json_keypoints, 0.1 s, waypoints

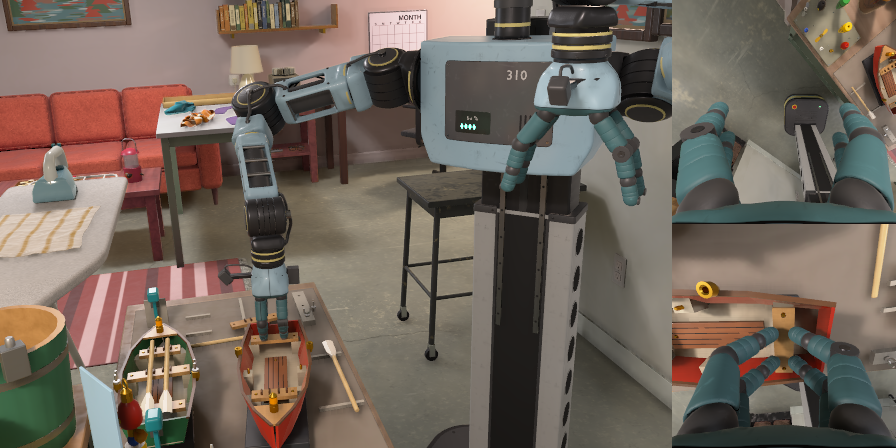R 391 -317 97, 0 0 -100, -80 -60 0, 9, tips 19 -13 130, 19 12 130, -19 12 130, -19 -12 130. L 509 226 470, 0 0 -100, 0 -100 0, 112, tips 19 66 131, 19 -66 131, -19 -66 131, -19 66 131. Base. Camera 1258 401 678, -79 -52 -32, -54 84 -4
{"right": {"points": [390.5, -316.3, 216.9, 402.7, -307.8, 96.9, 379.2, -325.6, 96.9], "thumb": [18.6, -13.2, 130.3], "index": [18.6, 12.4, 130.1], "middle": [-18.6, 12.4, 130.2], "ring": [-18.6, -12.3, 130.3]}, "left": {"points": [509.3, 225.8, 589.6, 509.0, 160.0, 469.5, 509.1, 291.7, 469.6], "thumb": [18.6, 66.1, 131.0], "index": [18.6, -66.1, 131.0], "middle": [-18.6, -66.1, 131.0], "ring": [-18.6, 66.1, 131.0]}, "base": [0.0, 0.0, 0.000]}

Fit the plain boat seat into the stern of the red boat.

{"right": {"points": [377.5, -329.5, 234.2, 394.2, -317.0, 114.3, 362.1, -341.9, 114.2], "thumb": [18.5, -17.4, 131.2], "index": [18.6, 17.1, 131.2], "middle": [-18.6, 17.5, 131.4], "ring": [-18.6, -18.7, 131.2]}, "left": {"points": [508.6, 225.9, 589.7, 508.5, 160.0, 469.8, 508.6, 291.7, 469.7]}, "base": [0.0, 0.2, 0.001]}
